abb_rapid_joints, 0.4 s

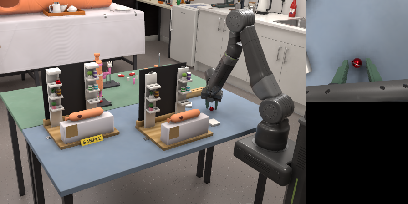R joints -10 41 114 -55 24 114, 510 -37 786, 22 -30 -93, -80 -60 0, 38. Torso joints 383. Base. Camera -827 1280 1607, 76 -52 -40, -55 -83 3
MoveAbsJ [-9.6,41.2,114.2,-55.3,24.1,114.0], vmax, fine, tool0;
g_MoveTo 38.1;
Set_torso [382.7];
Set_base [0.0,0.0,0.0];

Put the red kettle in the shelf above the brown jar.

MoveAbsJ [-9.4,41.5,114.2,-55.9,23.8,114.4], vmax, fine, tool0;
g_MoveTo 19.1;
Set_base [-0.1,-0.2,0.0];
